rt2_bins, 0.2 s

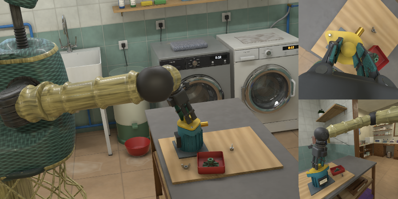R 668 148 173, 32 19 -93, 52 -86 0, 40. Camera 630 -1586 934, -7 93 -36, 100 4 -9

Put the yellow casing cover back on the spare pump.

0 129 128 125 128 128 128 186
